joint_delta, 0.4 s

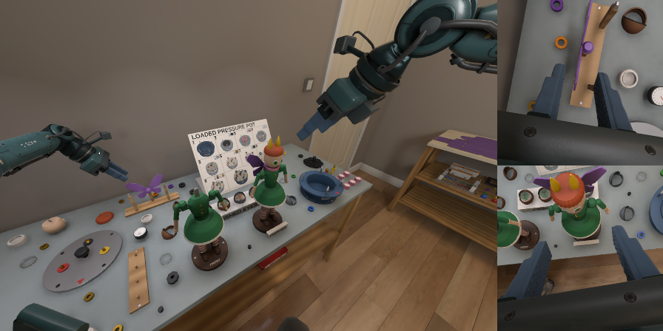R joints 124 35 -96 98 -69 66 15, 495 -43 1152, 38 44 -81, 76 -65 0, 65. L joints 100 68 -115 41 -45 75 -81, 507 599 914, 36 -36 -86, -71 -70 -1, 31. Torso joints 338. Base. Camera 116 20 1287, 82 19 -54, 22 -97 0

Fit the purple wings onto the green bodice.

L493498501504502491502500 B500500500
